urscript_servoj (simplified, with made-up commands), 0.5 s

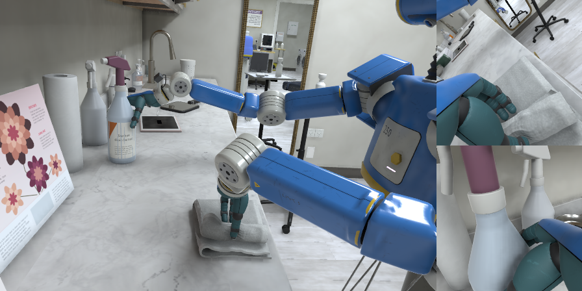R joints 62 33 -20 50 39 -48 67, 871 -242 1048, 47 58 -67, 78 -63 0, 95, tips 15 -13 123, 21 101 125, 4 94 125. L joints 53 65 -50 102 105 -64 -43, 529 159 951, -1 0 -100, -11 99 0, 38, tips 15 -20 124, 21 -74 125, 4 -74 125. Torso joints 606. Base. Camera 595 762 1349, -4 -94 -34, -100 1 8
right: servoj([1.0871, 0.5734, -0.3535, 0.8656, 0.6857, -0.8442, 1.1761])
right: rq_move(2)
right: set_thumb([0.015, -0.013, 0.123])
right: set_index([0.021, 0.101, 0.125])
right: set_middle([0.004, 0.094, 0.125])
left: servoj([0.9271, 1.1313, -0.8795, 1.7853, 1.8369, -1.1247, -0.7592])
left: rq_move(153)
left: set_thumb([0.015, -0.020, 0.124])
left: set_index([0.021, -0.074, 0.125])
left: set_middle([0.004, -0.074, 0.125])
set_torso([0.606])
set_base([0.000, 0.000, 0.0000])

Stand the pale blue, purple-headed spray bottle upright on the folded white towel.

right: servoj([1.0887, 0.5719, -0.3539, 0.8618, 0.6866, -0.8432, 1.1747])
right: rq_move(74)
right: set_thumb([0.017, 0.031, 0.127])
right: set_index([0.021, 0.072, 0.127])
right: set_middle([0.004, 0.075, 0.123])
left: servoj([0.8770, 1.1913, -0.8429, 1.7772, 1.8851, -1.1424, -0.8393])
left: rq_move(154)
left: set_thumb([0.015, -0.021, 0.124])
left: set_index([0.021, -0.074, 0.126])
